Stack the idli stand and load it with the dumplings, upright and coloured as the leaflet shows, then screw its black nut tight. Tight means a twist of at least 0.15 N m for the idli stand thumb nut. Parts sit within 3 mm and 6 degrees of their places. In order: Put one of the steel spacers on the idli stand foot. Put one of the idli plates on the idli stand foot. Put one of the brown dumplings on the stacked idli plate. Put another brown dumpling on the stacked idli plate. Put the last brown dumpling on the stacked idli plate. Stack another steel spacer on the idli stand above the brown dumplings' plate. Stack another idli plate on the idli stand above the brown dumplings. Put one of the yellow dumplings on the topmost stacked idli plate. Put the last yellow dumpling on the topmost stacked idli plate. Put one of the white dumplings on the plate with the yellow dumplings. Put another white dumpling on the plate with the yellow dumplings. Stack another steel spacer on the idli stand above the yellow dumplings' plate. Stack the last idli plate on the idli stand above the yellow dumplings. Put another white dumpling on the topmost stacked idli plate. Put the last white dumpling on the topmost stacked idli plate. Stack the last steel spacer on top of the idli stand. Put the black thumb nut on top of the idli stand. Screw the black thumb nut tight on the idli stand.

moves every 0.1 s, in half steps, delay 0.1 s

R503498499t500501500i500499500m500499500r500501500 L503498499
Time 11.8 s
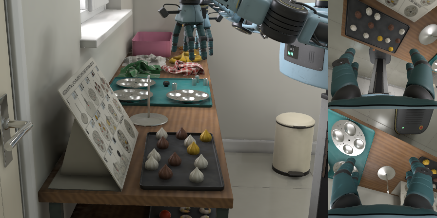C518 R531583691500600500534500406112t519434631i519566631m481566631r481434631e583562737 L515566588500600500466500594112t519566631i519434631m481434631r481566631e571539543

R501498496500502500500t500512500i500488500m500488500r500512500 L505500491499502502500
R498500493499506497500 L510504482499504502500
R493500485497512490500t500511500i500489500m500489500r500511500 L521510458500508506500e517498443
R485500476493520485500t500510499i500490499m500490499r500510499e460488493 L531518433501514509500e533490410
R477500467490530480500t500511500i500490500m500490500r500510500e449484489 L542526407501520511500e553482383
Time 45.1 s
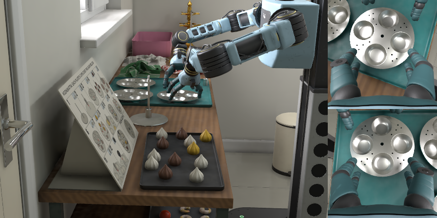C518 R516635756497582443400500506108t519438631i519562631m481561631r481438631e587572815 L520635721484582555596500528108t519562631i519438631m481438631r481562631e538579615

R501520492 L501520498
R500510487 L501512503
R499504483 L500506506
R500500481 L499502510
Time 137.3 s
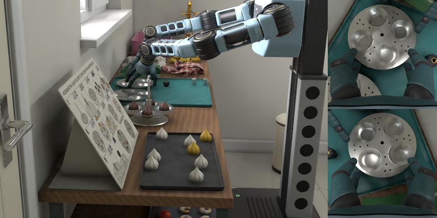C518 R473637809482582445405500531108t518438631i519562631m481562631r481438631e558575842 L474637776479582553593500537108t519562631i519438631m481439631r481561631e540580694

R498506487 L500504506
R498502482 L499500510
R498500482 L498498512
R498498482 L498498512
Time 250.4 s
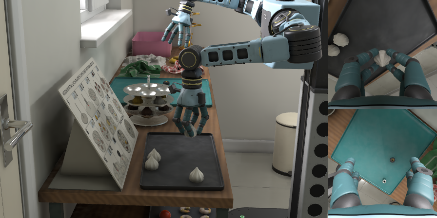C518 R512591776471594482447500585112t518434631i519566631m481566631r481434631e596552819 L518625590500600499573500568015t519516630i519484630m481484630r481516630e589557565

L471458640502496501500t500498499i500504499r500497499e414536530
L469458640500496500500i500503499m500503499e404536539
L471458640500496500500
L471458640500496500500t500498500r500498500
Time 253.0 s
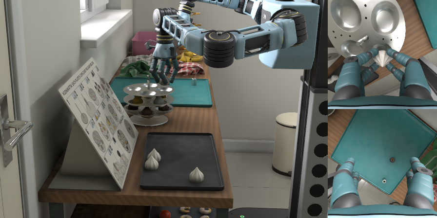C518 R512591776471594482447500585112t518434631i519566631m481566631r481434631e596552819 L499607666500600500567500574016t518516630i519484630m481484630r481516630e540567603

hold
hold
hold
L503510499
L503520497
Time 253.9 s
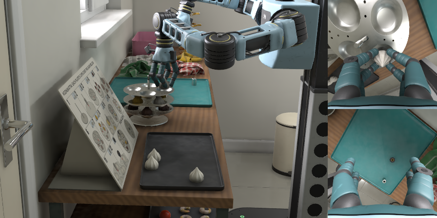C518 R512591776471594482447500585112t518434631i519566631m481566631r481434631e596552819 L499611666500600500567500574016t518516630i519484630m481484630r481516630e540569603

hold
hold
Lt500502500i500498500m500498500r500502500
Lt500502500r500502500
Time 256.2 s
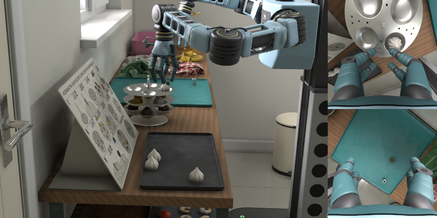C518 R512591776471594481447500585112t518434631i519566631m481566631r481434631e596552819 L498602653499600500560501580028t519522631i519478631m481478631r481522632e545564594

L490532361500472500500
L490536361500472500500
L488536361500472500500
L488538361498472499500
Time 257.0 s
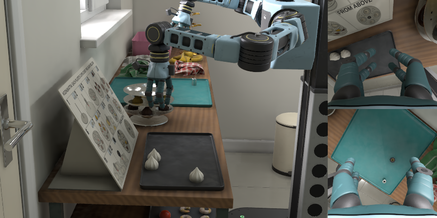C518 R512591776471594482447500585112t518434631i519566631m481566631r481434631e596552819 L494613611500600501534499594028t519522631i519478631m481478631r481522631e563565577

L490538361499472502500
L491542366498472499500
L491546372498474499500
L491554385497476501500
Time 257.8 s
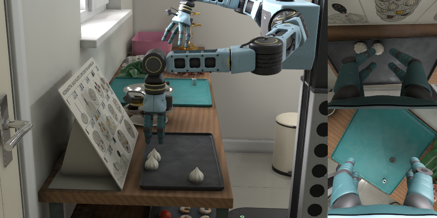C518 R512591776471594482447500585112t518434631i519566631m481566631r481434631e596552819 L492627575501600501508499600028t519522631i519478631m481478631r481522631e568567574

hold
hold
L502500501
hold
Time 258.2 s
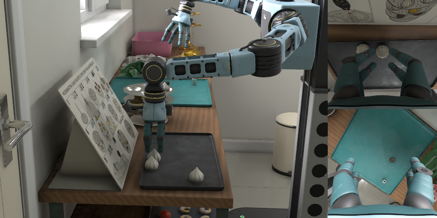C518 R512591776471594482447500585112t518434631i519566631m481566631r481434631e596552819 L492632571500600501505499600028t519522631i519478631m481478631r481522631e568568574

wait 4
L501498503
hold
hold
L501504503
L501514503
L501528503
L501538503498502499500
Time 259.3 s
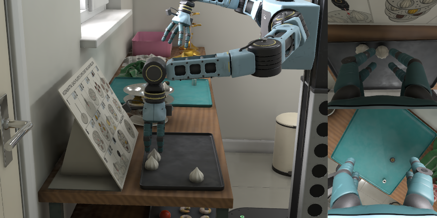C518 R512591776471594482447500585112t518434631i519566631m481566631r481434631e596552819 L491632571500600501505499600028t519522631i519478631m481478631r481522631e568568574

L501538503
L504532501
L502520501499500502500
hold
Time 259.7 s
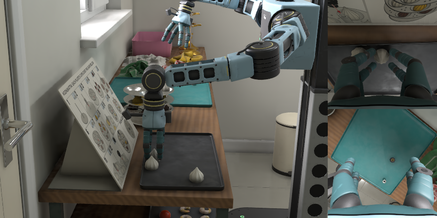C518 R512591776471594482447500585112t518434631i519566631m481566631r481434631e596552819 L491638572501600500506500600028t519522631i519478631m481478631r481522631e567570575

hold
Lt500493500i500506500m500507500r500493500
Lt500496499i500502499m500503499r500497499
Lt500494498i500508498m500508498r500492498
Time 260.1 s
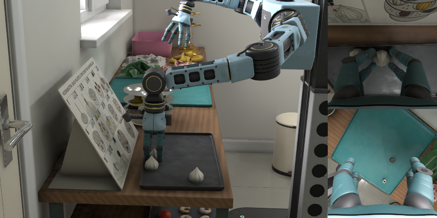C518 R512591776471594482447500585112t518434631i519566631m481566631r481434631e596552819 L491639572500600500506500600026t519521631i519479631m481479631r481521631e567570575

Lt500494500i500505500m500506500r500495500
Lt500501500m500499500
Lt500501500i500500501m500501500r500499500
Lt500497498i500505498m500507497r500495498
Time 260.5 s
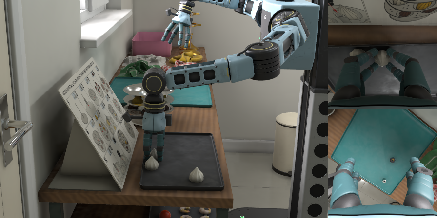C518 R512591776471594482447500585112t518434631i519566631m481566631r481434631e596552819 L491640572500600500506500600017t519516631i519483631m481483631r481516631e567570575

Lt500495498i500506497m500509497r500494497
Lm500507497
Lm500506498
hold
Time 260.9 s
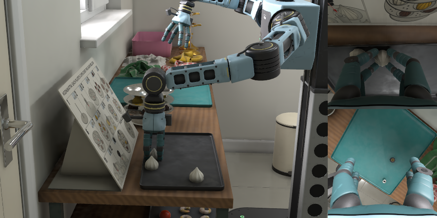C518 R512591776471594482447500585112t518434631i519566631m481566631r481434631e596552819 L491640572500600500506500600016t519516630i519484630m481485630r481515630e567570575

L502496501
L502488505
L501474511
L497456535
L490442560
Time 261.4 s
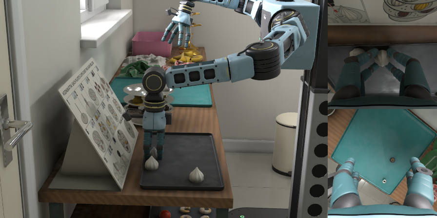C518 R512591776471594482447500585112t518434631i519566631m481566631r481434631e596552819 L491638572500600500506500600016t519516630i519484630m481485630r481515630e567570575

L484434590
L482434610
L479438624501498498500e462490525
L477442630
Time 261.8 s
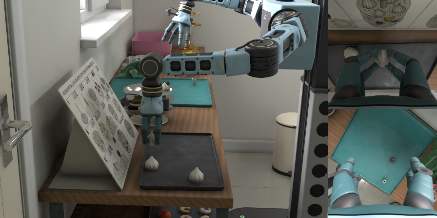C518 R512591776471594482447500585112t518434631i519566631m481566631r481434631e596552819 L489629583499600500506500600016t519516630i519484630m481485630r481515630e565568575

L476444631
L476444633
L478444634
L478444634
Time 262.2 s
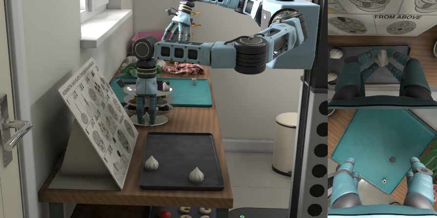C518 R512591776471594482447500585112t518434631i519566631m481566631r481434631e596552819 L485621603500600500505500600016t519516630i519484630m481485630r481515630e558567581

L478446634
L478446634502498501500
L478446634
L478446634
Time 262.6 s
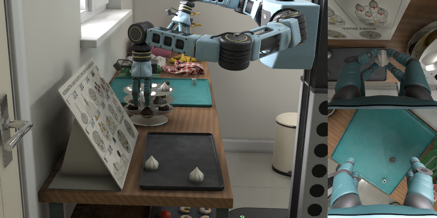C518 R512591776471594482447500585112t518434631i519566631m481566631r481434631e596552819 L480612624500600500505500600016t519516630i519484630m481485630r481515630e548566590

L478446634
L478448634
L478456632
L480468628499498502500
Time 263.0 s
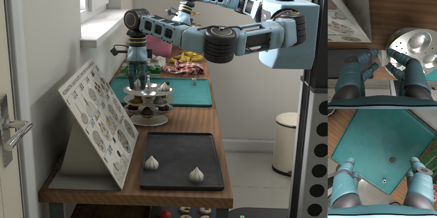C518 R512591776471594482447500585112t518434631i519566631m481566631r481434631e596552819 L476604645501600500504500600016t519516630i519484630m481485630r481515630e539563604

L482492610
L487514588
L491530558
L497534533
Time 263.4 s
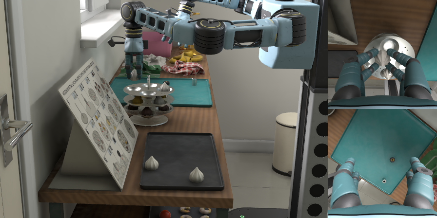C518 R512591776471594482447500585112t518434631i519566631m481566631r481434631e596552819 L472602663501600499503500600016t519516630i519484630m481485630r481515630e533560619

L500528513
hold
hold
hold
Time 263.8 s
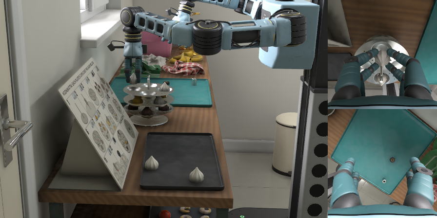C518 R512591776471594482447500585112t518434631i519566631m481566631r481434631e596552819 L471606668500600500503500600016t519516630i519484630m481485630r481515630e533562623

hold
hold
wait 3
L504498495
hold
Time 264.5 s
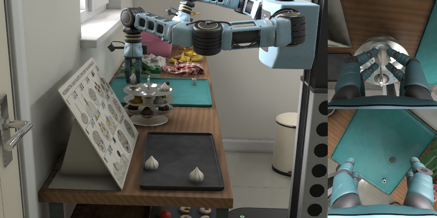C518 R512591776471594482447500585112t518434631i519566631m481566631r481434631e596552819 L471606668500600500503500600016t519516630i519484630m481485630r481515630e533562623

hold
hold
L501500496
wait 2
L501510496
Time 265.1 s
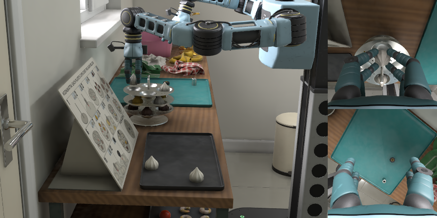C518 R512591776471594482447500585112t518434631i519566631m481566631r481434631e596552819 L471606667500600500503500600016t519516630i519484630m481485630r481515630e533562622

L501522496
L501532496
L501534496t500497499i500503499m500504499r500496499
L503524499t500499500i500501500m500501500r500499500
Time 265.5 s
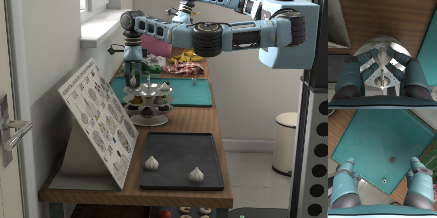C518 R512591776471594482447500585112t518434631i519566631m481566631r481434631e596552819 L471610667500600500503500600016t519516630i519484630m481485630r481515630e533563622

L503514499502502501500t500501500i500499500m500499500r500501500
Li500499500m500499500r500501500
hold
L503500497500500500500t500502500i500498500m500498500r500502500
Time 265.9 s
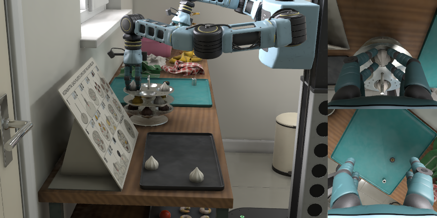C518 R512591776471594482447500585112t518434631i519566631m481566631r481434631e596552819 L471612667500600500504500600019t519517630i519483631m481484631r481516631e533564622

hold
Lt500502500m500498500r500503500
Lm500498500
Lm500498500
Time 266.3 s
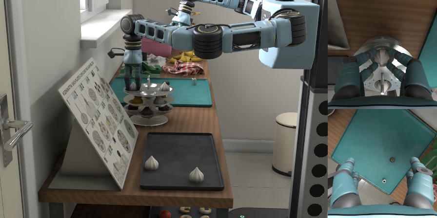C518 R512591776471594482447500585112t518434631i519566631m481566631r481434631e596552819 L471612667500600500504500600022t519519630i519481631m481483630r481518630e533564622

L501498498t500499500m500498500
Lm500498500
Lm500499500
L503498499m500501500r500499500
Lm500501500
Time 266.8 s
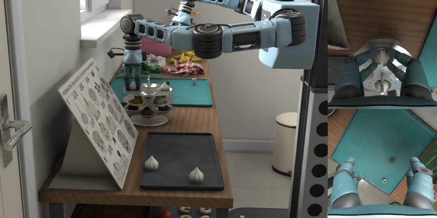C518 R512591776471594482447500585112t518434631i519566631m481566631r481434631e596552819 L471612667500600500504500600021t519519630i519481631m481481630r481519630e533564622

hold
L503498497t500501500m500499500r500501500
Lt500502500i500499500r500502500
Li500498500m500498500
L503496497t500501501m500498501r500502501
L503486497t500501501
L504472495
L508452482
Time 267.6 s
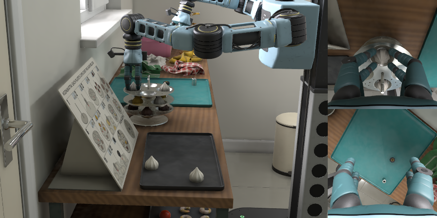C518 R512591776471594482447500585112t518434631i519566631m481566631r481434631e596552819 L471612667500600500504500600025t519521631i519479631m481479631r481521631e533564622

L515436463500502500500t500504500i500496501m500496500r500504500
L526440429500504500500
L536456400500506500500
L546482376501508498500i500498500
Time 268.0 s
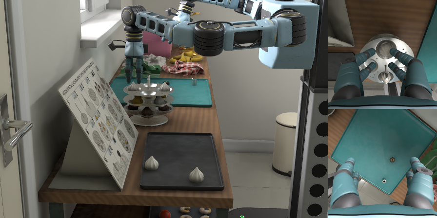C518 R512591776471594481447500585112t518434631i519566631m481566631r481434631e596552819 L473604663499600500505500600030t519524631i519477631m481477631r481523631e534561617

L550502365501508498500
L554516360501510498500
L554524360499510497500
L554528360499510497500
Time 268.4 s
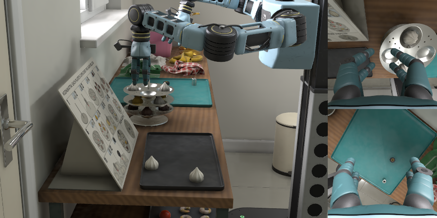C518 R512591776471594481447500585112t518434631i519566631m481566631r481434631e596552819 L479602646499600501508500600033t519525631i519475631m481475631r481525631e541562599

L552528359499508497500
L552528359501508498500
L554528360501508498500
L554528360500508500500
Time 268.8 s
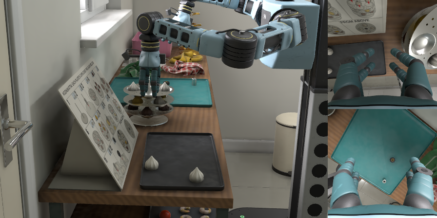C518 R512591776471594481447500585112t518434631i519566631m481566631r481434631e596552819 L488606622500600500514500599034t519525631i519475631m481475631r481525631e554564584

L553528362498508499500
L553528362498508499500
L551528361498508499500
L553528362499510497500
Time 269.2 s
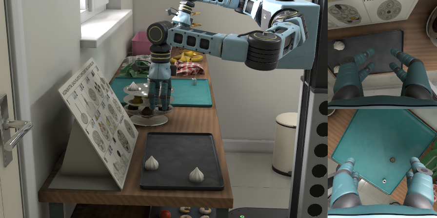C518 R512591776471594482447500585112t518434631i519566631m481566631r481434631e596552819 L495610604500600501518499598034t519525631i519475631m481475631r481525631e568563573

L553528362500510500500
L553526362500508500500
L553526362500508500500
L551526361498508499500
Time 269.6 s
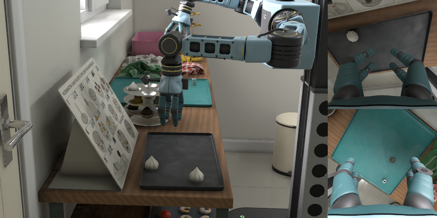C518 R512591776471594482447500585112t518434631i519566631m481566631r481434631e596552819 L504616580500600501523499597034t519525631i519475631m481475631r481525631e580560568

L551528363498508499500
L550530365498508499500
L551534369498508499500
L547544381497508501500
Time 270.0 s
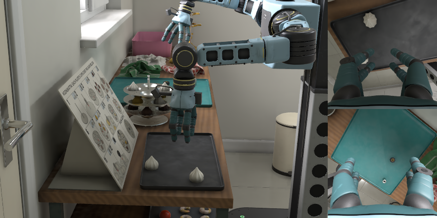C518 R512591776471594482447500585112t518434631i519566631m481566631r481434631e596552819 L512620559500600501527499596034t519525631i519475631m481475631r481525631e588558566

L542552396497506501500
L530550426
L520544454
L509530480
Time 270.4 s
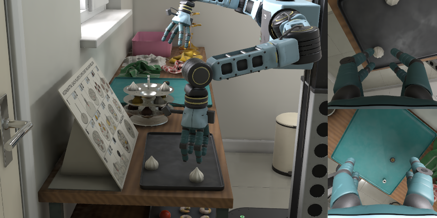C518 R512591776471594482447500585112t518434631i519566631m481566631r481434631e596552819 L519628542500600501531499595034t519525631i519475631m481475631r481525631e590557565

L504516493
hold
hold
L502498501500502500500
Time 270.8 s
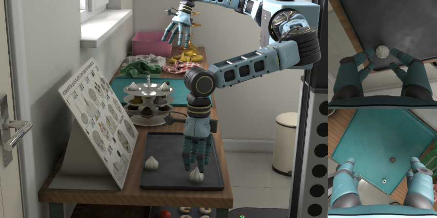C518 R512591776471594482447500585112t518434631i519566631m481566631r481434631e596552819 L520632539500600500531500595034t519525631i519475631m481475631r481525631e589558565

hold
L502498501
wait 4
L501498504
hold
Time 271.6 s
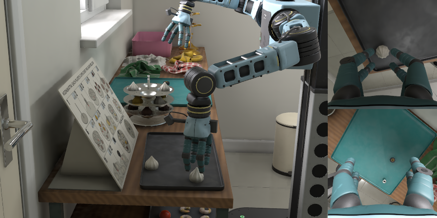C518 R512591776471594482447500585112t518434631i519566631m481566631r481434631e596552819 L520632539500600500532500595034t519525631i519475631m481475631r481525631e589558565

hold
hold
hold
L504506501
L503514503
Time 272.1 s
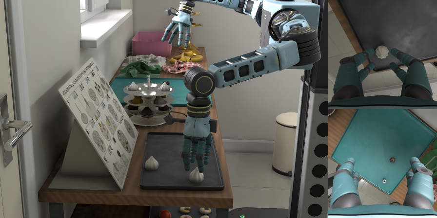C518 R512591776471594482447500585112t518434631i519566631m481566631r481434631e596552819 L520632539500600500532500595034t519525631i519475631m481475631r481525631e589558565

L503528503
L501540503499498502500
L502540501
L502532501
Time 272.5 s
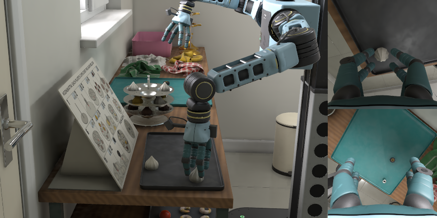C518 R512591776471594482447500585112t518434631i519566631m481566631r481434631e596552819 L520635540500600500532500595034t519525631i519475631m481475631r481525631e589559566

hold
hold
L501502503
Lt500494500i500507500m500506500r500494500
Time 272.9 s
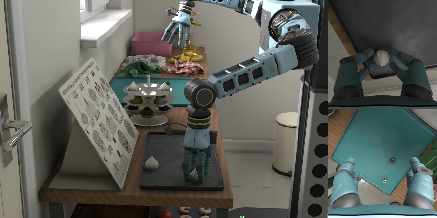C518 R512591776471594482447500585112t518434631i519566631m481566631r481434631e596552819 L520639539500600500531500595034t519525631i519475631m481475631r481525631e588560566

L502500501t500487500i500513500m500513500r500488500
Lr500488500
Lt500498499i500503499m500503499r500497499
Lt500497498i500507497m500506497r500493497
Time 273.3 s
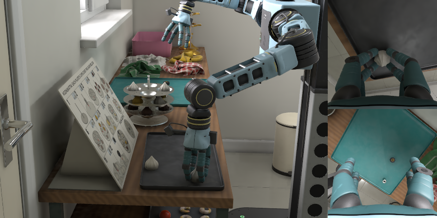C518 R512591776471594482447500585112t518434631i519566631m481566631r481434631e596552819 L520640540500600500531500595015t519515632i519484632m481484632r481517632e588560566

Lt500496497i500508496m500508496r500492496
Lt500494498r500491497
Lm500507498
Li500507498
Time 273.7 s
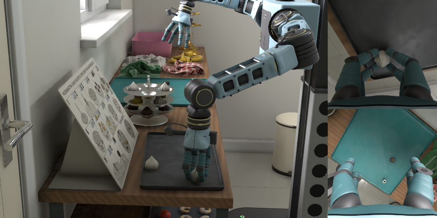C518 R512591776471594482447500585112t518434631i519566631m481566631r481434631e596552819 L520640539500600500531500595013t519514630i519485630m481485630r481516630e588560566

Lt499497499
hold
hold
L501486504
